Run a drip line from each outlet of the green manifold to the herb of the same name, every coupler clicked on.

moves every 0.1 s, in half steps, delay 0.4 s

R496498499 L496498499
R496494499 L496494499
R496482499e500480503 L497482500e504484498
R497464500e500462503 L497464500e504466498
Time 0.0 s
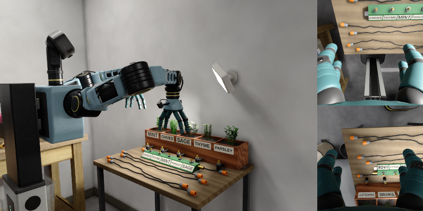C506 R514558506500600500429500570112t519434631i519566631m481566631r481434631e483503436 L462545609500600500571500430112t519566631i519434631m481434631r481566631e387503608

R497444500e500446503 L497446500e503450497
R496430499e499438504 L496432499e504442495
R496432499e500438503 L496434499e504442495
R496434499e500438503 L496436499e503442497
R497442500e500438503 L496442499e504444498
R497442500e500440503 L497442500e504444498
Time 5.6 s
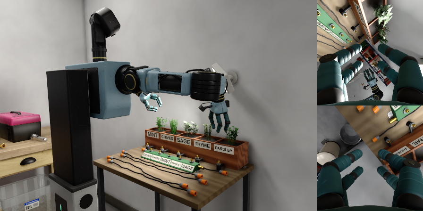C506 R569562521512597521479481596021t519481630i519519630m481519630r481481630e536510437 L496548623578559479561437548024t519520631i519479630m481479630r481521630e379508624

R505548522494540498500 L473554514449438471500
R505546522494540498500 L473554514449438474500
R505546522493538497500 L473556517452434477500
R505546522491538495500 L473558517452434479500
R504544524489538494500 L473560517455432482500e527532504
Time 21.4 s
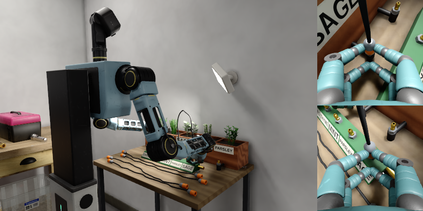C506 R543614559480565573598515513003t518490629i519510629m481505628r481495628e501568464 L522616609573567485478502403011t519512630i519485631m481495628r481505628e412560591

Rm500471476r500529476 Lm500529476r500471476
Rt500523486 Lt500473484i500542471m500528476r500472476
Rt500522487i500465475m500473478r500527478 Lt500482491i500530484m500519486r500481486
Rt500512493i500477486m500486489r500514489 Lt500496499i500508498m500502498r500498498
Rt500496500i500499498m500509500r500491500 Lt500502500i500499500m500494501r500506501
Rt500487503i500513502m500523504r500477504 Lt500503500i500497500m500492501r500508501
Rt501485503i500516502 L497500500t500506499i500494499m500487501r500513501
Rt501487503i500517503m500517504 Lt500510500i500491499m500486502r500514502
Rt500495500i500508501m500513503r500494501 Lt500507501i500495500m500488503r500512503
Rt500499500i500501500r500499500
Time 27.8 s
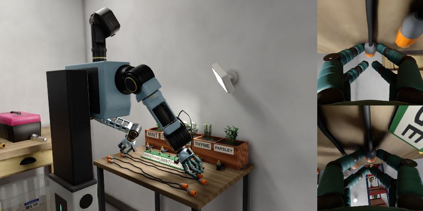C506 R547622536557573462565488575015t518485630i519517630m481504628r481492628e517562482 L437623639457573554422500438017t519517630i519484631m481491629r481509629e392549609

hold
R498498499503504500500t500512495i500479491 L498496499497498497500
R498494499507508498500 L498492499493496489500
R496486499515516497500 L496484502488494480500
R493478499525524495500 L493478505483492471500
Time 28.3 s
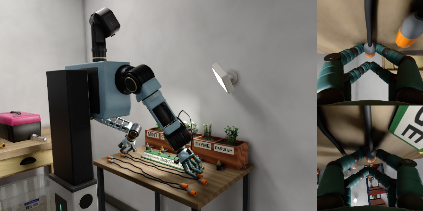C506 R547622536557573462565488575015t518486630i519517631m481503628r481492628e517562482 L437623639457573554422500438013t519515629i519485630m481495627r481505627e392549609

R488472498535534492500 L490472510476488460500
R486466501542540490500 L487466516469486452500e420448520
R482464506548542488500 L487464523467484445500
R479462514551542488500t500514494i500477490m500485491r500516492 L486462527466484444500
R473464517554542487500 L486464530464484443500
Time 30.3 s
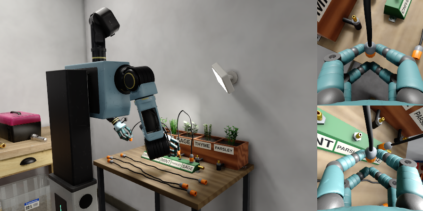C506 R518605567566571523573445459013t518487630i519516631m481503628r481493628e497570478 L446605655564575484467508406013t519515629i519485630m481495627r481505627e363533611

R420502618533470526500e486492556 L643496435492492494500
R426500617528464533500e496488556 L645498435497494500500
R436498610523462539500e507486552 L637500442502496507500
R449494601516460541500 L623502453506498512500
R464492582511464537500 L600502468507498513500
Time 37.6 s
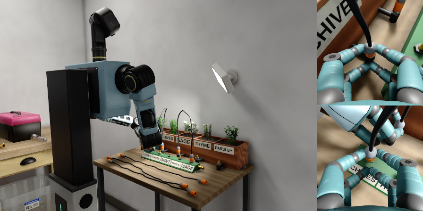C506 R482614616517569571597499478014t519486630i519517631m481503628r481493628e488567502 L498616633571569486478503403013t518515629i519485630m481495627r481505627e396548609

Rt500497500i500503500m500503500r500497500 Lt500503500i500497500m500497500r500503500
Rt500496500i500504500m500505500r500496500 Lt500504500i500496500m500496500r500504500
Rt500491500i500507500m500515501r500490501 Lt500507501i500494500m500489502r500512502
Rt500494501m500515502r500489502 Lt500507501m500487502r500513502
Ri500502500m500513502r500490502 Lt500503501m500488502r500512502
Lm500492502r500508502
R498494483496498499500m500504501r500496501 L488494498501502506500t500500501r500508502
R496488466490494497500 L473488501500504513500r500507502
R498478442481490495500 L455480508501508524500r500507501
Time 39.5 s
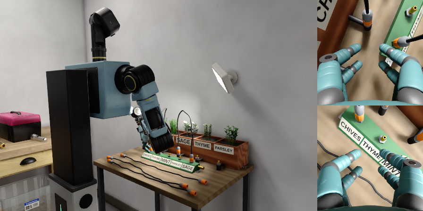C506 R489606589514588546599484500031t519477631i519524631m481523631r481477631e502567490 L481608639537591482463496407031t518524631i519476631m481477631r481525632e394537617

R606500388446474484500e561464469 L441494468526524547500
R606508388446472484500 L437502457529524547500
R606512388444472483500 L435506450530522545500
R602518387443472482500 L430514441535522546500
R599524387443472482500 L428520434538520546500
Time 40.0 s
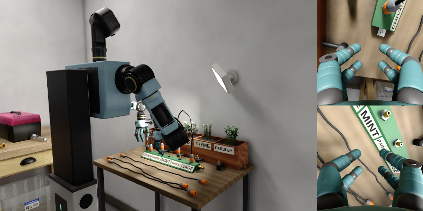C506 R508603565519597515594478527031t519477631i519524631m481523631r481477631e516562483 L468605639501600491451493413031t518524631i519476631m481477631r481524631e397531620

R595532389441470481500 L426528430542520547500
R590536392441470481500 L427532431545518547500
R577538405444472480500 L437534441546516542500
R563538419449474484500 L448536453544514538500e549536475
R546532440457480486500 L462532467537510530500
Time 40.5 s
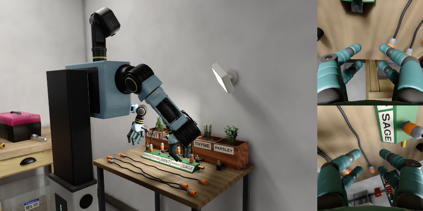C506 R529606543530594484583482552031t519477631i519524631m481523631r481477631e526555476 L455606630470594515440494420031t518524631i519476631m481477631r481524631e398531620

R534524458468484489500 L475526480528506523500
R520514475481490492500 L486516489519504515500
L492508494509502508500
hold
hold
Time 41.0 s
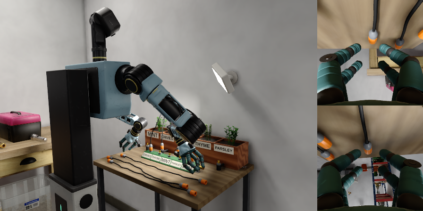C506 R545613525546579459570496571031t519477631i519524631m481523631r481477631e529552473 L442613620449574544433498426031t518524631i519476631m481477631r481524631e405538616

hold
R498500499500500500500
hold
R497500500 L497500500
R494500501
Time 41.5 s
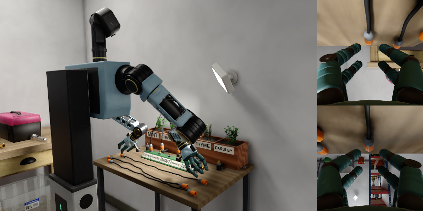C506 R547615522551573455567500575031t519477631i519524631m481523631r481477631e529552474 L441615618445567550432500427031t518524631i519476631m481477631r481524631e408540614

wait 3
R498500499
hold
L499500502
R503508493 L494506508
R509518486500502500500e503496500 L487516516
R510528485 L486528517500502500500
R509532486498504499500t500504500i500496500m500496500r500504500 L489534514t500496500i500505500m500503500r500495500
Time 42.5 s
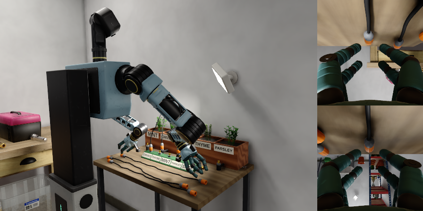C506 R547615522551573455567500575031t519477631i519524631m481523631r481477631e529552474 L441615619445567550432500427031t518524631i519476631m481477631r481524631e408540614

R505532491t500505500i500495500m500495500r500505500 L491534508t500495500i500506500m500505500r500494500
R502528494t500505500i500495500m500495500r500506500 L495528503t500495500i500506500r500494500
R500518497t500505500i500495500m500495500r500506500 L497518500t500495500i500506500m500504500r500494500
R498510499t500505500i500495500m500495500r500505500 Lt500495500i500506500m500504500r500494500
Rt500505500i500495500m500495500r500506500 L498504499t500494500i500506500m500504501r500494500
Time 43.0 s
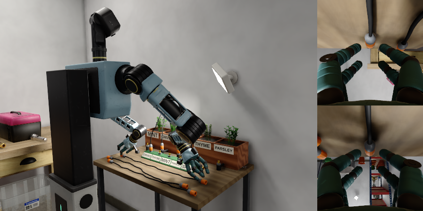C506 R548619520550573454567500574029t519478631i519523631m481523631r481477631e529552474 L439618621445567551432500427029t518523631i519477631m481477631r481523631e407541613

Rt500499500i500500499m500495500r500506500 Lt500500499i500501499m500504500r500494499
Rt500499500m500495500 Lm500505500
Rt500510496i500484494m500488495r500512494 Lt500495498i500508497m500504498r500495498
Rt500521490i500468484m500473484r500526483 Lt500483494i500525489m500520490r500480490
Rt500527485i500461477m500468477r500532476 Lt500473487i500538477m500533479r500468478
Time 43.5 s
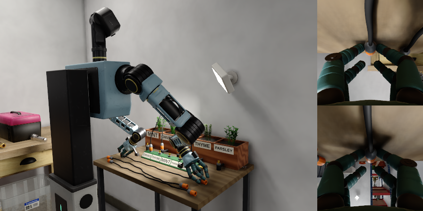C506 R549623519550573453568500573017t519484631i519518632m481515631r481486631e528553475 L439622622446567551431500427017t518517632i519484632m481484631r481514632e408542612

Rt500524487i500465479m500474482r500525482 Lt500470483i500544469m500534474r500466473
Rt500518492i500472487m500482490r500517490 Lt500475487i500540475m500527482r500473481
Rt500513495i500479491m500489494r500511494 Lt500481491i500532482m500520488r500481488
Lt500487495i500524489m500512494r500488494
Ri500478491
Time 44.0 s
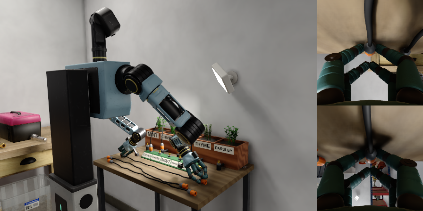C506 R549623519550573453568500573014t519486630i519516630m481506628r481496627e528553475 L439622622446567551431500427014t518515631i519484631m481493628r481504628e408542612

Li500525489
R498496499503500503500 L498496499500500497500
R501488498507502508500 L497490500499498492500
R504478498513502513500 L497478500497494482500
R506464499522504520500 L496466499494488469500
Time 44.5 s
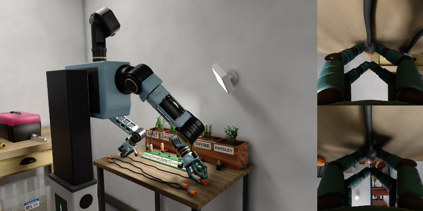C506 R549623519550573453568500573014t519486630i519517631m481506628r481495628e528553475 L438622622446567551431500427014t518515631i519484631m481493628r481504628e408542612

R511452499530506527500 L494458501491484457500
R516444503536508535500t500515494i500476489m500486492r500513493 L496452502489478447500
R522440508541508538500t500518492i500472486m500482489r500517490 L499450502485476442500t501485494i500527487m500514492r500486492
R528442513544508541500t500521490i500468482m500478486r500521486 L504450501485474439500t501482492i500531484m500518490r500482489
R532444521547510541500t500523488i500464478m500475483r500525483 L511454499484472438500t500479490i500535480m500522486r500478485
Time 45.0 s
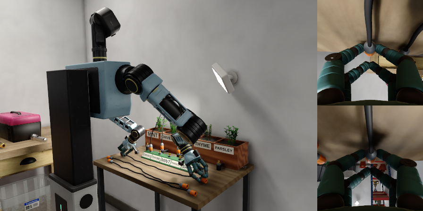C506 R549620519545578457569500573015t519486630i519517631m481506628r481495628e530551471 L438620622450572548434504425014t518515631i519484632m481493628r481504628e404540614

R536450529547510541500t500525487i500461475m500472480r500528480 L519456495484472438500t500476488i500538476m500526483r500475482e414454505
R538456539547510541500t500527484i500458471m500469476r500530476 L528460491484470438500t500474486i500541472m500529479r500472479
R539460550547510541500 L537464486484470438500t500471484i500544468m500532476r500469475
R538464561548512539500 L546470481481468438500
R535470575547512538500t500527485 L560474474481468438500m500531476
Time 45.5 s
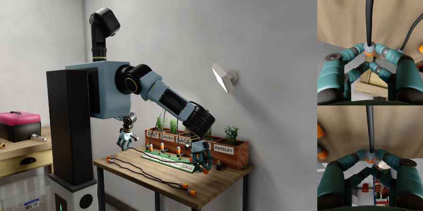C506 R553610522520596479573499568014t518487630i519517631m481506628r481496627e535542458 L440611622476591535452520415014t519515630i519484632m481493628r481504628e384532619

R530478586547512538500 L573478467479466440500t500472484
R525484600545510537500 L590480459481464441500
R516488613546510535500 L603484452483462442500
R505494627546510532500 L619486445484462443500e541546494
R492500637544510531500 L630492441484460446500e559560491
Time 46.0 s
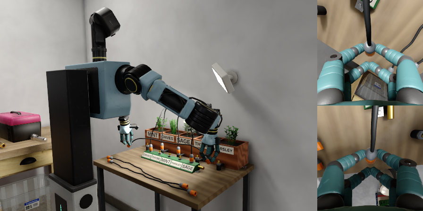C506 R560603533492599510578500562013t518487630i519517631m481506628r481496627e536538456 L448604619511597522481524405013t518514630i519484632m481494628r481504628e371525618

R476508640543508527500 L642496440486460447500e578574483
R464514633538508523500 L641502444489460453500
R452520616533506519500 L633506456493462458500
R446524592527506514500 L612512470495464465500
R448524561521504509500 L584514486497470475500
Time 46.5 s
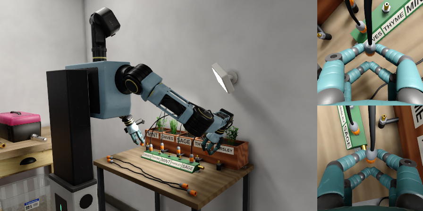C506 R563600556470586541582502557013t518487630i519517631m481506628r481496627e535545471 L470601610542589519514514402013t518514630i519484632m481494628r481504628e375531617

R458520536515502504500 L555514496498478483500
R472512516
R485504506504500501500 L513506500501494496500
R493500502t500526485i499458470
hold
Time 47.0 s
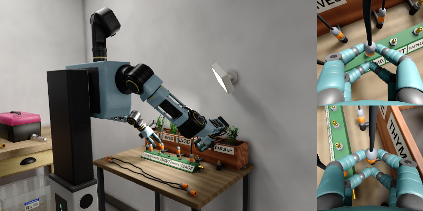C506 R555604579461570560584501554013t518487630i519517631m481506628r481496627e530551486 L495602603559576527541501409013t518514630i519484632m481494628r481504628e391546611

L498500499
hold
hold
hold
R497496497
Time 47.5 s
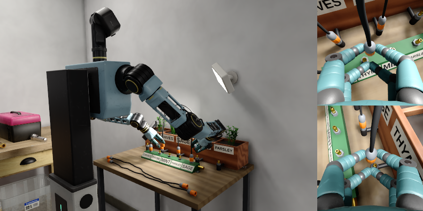C506 R551605581461568562585500553013t518487630i519517631m481506628r481496627e528552486 L499603603560574530546500411013t518514630i519484632m481494628r481504628e394549608

hold
hold
hold
hold
hold
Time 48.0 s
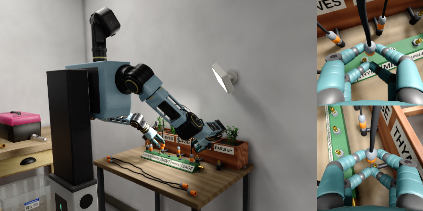C506 R551605581461568562585500553013t518487630i519517631m481506628r481496627e528552486 L499603603560574530546500411013t518514630i519484632m481494628r481504628e394549608

hold
hold
hold
Rt500526486i499457470
hold
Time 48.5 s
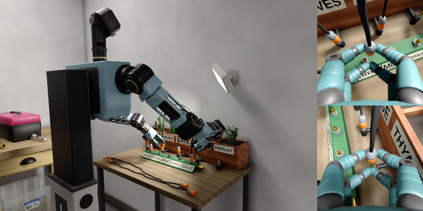C506 R551605581461568562585500553013t518487630i519517631m481506628r481496627e528552486 L499603603560574530546500411013t518514630i519484632m481494628r481504628e394549608

Lt500472485i500544467
R501500498 L494500501
R507504498501500498500i499457469 L486504501503500500500
R513510497 L478510505506500499500
R517516498504500498500 L472516506506500499500
R514518499 L475520505506500499500e483498502
R510520498 L482520503
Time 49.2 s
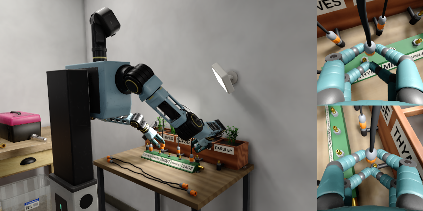C506 R551605581461568562585500553013t518487630i519517631m481506628r481496627e528552486 L499603603560574530546500411013t518514630i519484632m481494628r481504628e394549608

R505522497 L490522502
R501522498 L494522501
R498522499 L496522499
R498520499 L496522499
R498522499 L498524499e500516484
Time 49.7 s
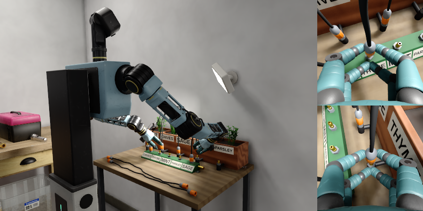C506 R554608581461567563584499554013t518487630i519517631m481506628r481496627e528552489 L495607604560573533545502411013t518514630i519484632m481494628r481504628e391549608

R498522499 L498524499e498518480
R498524499i499457469 L498526499e498518480
R497526500i499457469 L500526500
R497526500i499457469 L500526500
R497526500i499457469 L500526500
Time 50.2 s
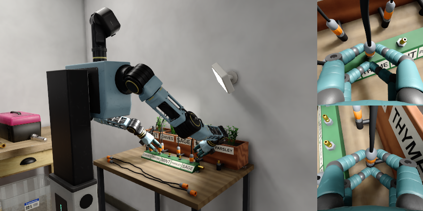C506 R555613581461567564584498554013t518487630i519517631m481506628r481496627e527552492 L495611605560573533546503411013t518514630i519484632m481494628r481504628e390551607

R497520500i499457469 L502520501
R497520500i499458469 Lt500472484i500543469
Rt500527484i500458471
hold
hold
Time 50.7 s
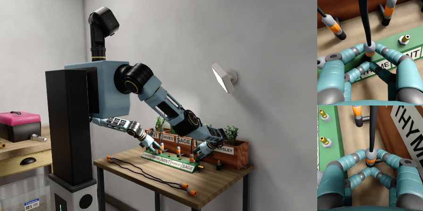C506 R555616581461566564584498553013t519487630i519517631m481506628r481496627e527551495 L495614604561572534546503411013t519514630i519484631m481494628r481504628e390553604

R497510500 L500510500
R498502499 L500502500
R498498499 L500498500
R498494499 L500494500
hold
hold
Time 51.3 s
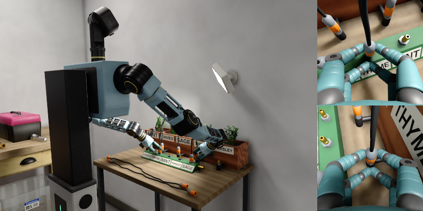C506 R555616581461566565585497553013t519487629i519517631m481506628r481496627e527551496 L495614604562571534546503411013t519514630i519484632m481494628r481504628e390554604

hold
hold
Rt500521490i500466481m500475484r500524484 Lt500478489i500535479m500525483r500475483
Rt500507497i500487495m500491495r500509495 Lt500492497i500513495m500509495r500491495
Rt500499500i500501500m500501500r500499500 Lt500501500i500499500m500499500r500501500
